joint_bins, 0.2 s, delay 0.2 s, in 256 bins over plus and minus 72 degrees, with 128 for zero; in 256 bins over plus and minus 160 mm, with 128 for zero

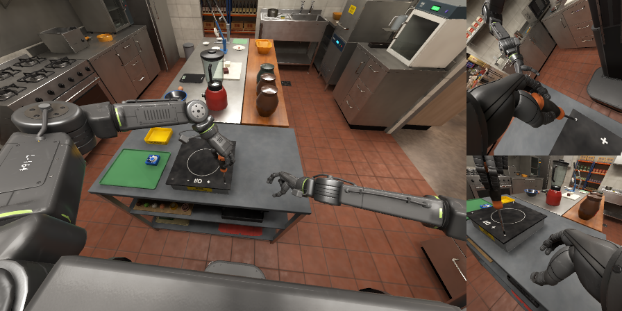R joints 67 63 -106 122 26 -24 89, 418 -116 173, -13 51 -85, 97 25 1, 44, tips 12 11 104, 20 67 105, 5 68 105, -8 34 55, -18 33 50. L joints 89 39 -103 95 124 -60 -73, 459 80 259, 0 0 -100, 42 91 0, 24, tips 12 -20 104, 20 -55 105, 4 -58 105, -9 -36 47, -18 -35 43. Torso joints 919. Base. Head 6 52. Camera 129 7 723, 62 6 -78, 10 -99 0

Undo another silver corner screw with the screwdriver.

129 128 128 129 129 128 128 140 128 128 128 128 128 128 128 128 128 128 128 128 128 128 128 130 128 125 128 130 130 127 31 128 128 128 128 128 128 128 128 128 128 128 128 128 128 128 126 128 128 128 128 128
